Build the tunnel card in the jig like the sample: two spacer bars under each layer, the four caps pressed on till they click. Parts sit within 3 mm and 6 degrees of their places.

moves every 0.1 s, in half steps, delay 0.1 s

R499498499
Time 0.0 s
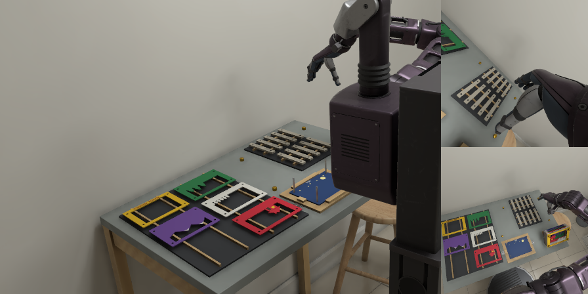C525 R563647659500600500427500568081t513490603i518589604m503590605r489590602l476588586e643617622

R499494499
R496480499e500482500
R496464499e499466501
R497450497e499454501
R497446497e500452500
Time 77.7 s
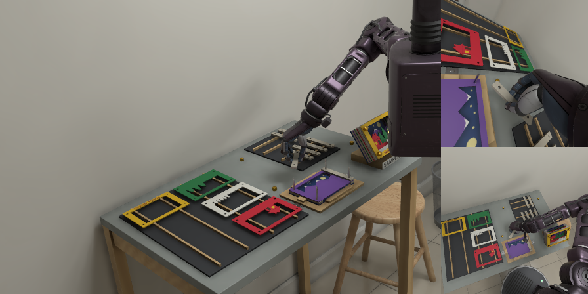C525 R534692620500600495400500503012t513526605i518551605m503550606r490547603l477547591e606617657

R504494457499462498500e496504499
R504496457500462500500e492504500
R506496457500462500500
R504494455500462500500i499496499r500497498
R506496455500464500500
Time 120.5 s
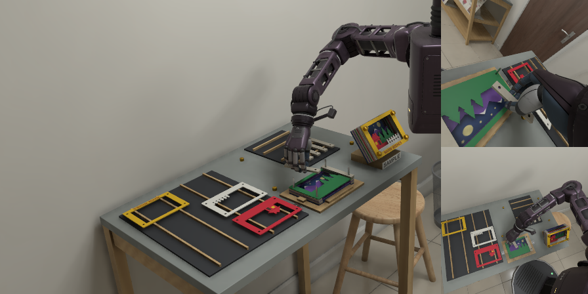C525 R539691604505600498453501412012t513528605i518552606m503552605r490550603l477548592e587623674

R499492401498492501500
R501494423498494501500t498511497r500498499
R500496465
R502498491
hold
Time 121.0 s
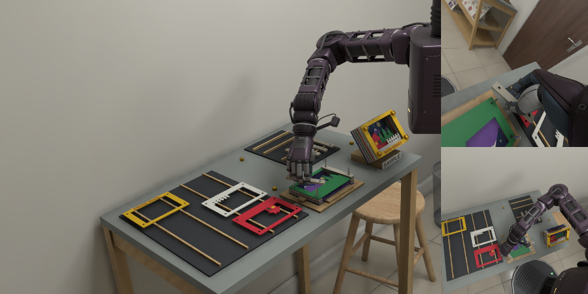C525 R538690586505600498458501409012t512527605i518552606m503551605r490550603l477548592e573625664

hold
hold
B500501499
B501506490
B502514474
B504524456
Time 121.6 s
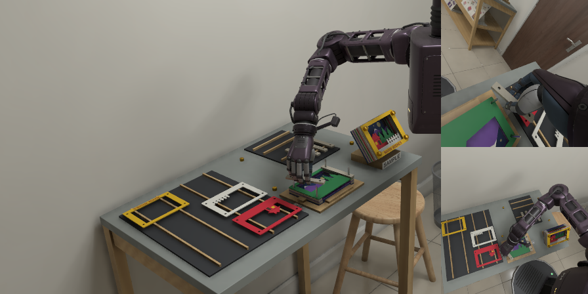C525 R539690586505600498457500410012t512527605i518552606m503551605r490550603l477548592e574625664

B505531443
B506535437
B506534438
B506529445
B504522458
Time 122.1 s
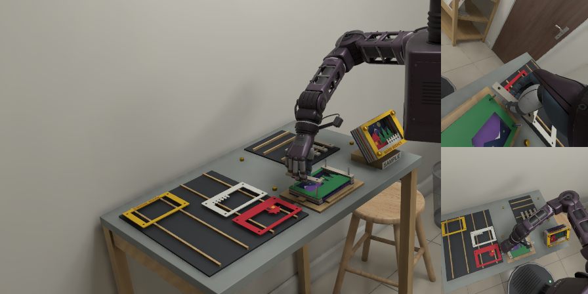C525 R538690589505600497440500420012t512527605i518552606m503551605r490550603l477548592e588625659

B502513475
hold
hold
hold
hold
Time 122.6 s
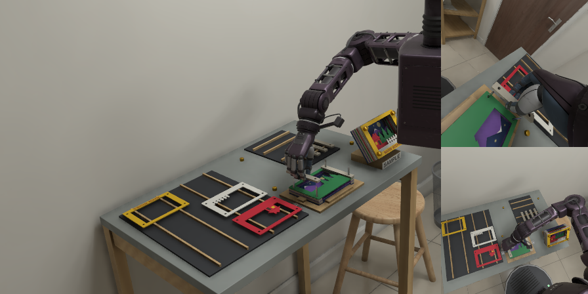C525 R538690592504600497433500425012t512527605i518552606m503551605r490550603l477548592e594625657

hold
R500514493501504502500
R503526493501508502500
R504524495
R502516496t500512496i500494498
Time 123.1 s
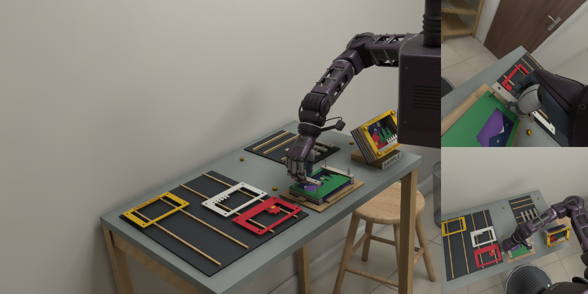C525 R538693591504600497431500427012t512527605i518552606m503551605r490550603l477548592e594627656

R501508497
hold
hold
R501516497500502500500
R501528497
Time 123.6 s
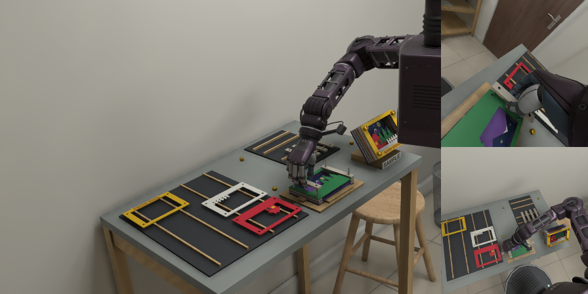C525 R538695591504600497431500428012t512527605i518552605m503551605r490550603l477548592e594629656

R500532500
R500528500
R501518497
hold
hold
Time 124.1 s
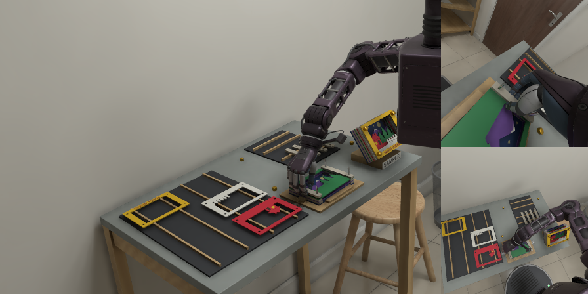C525 R538701591504600496430500428012t512527605i518552605m503551605r490550603l477548592e594633655

hold
Rt500506498i500497499m500499499r500499500
Rt501500500i500499500m500499500r500499500
Rt500498500i500502500m500502500r500502500l500502500
Rt500496500i500504500m500504500r500505500l500505500
Ri500504500m500505500l500505500
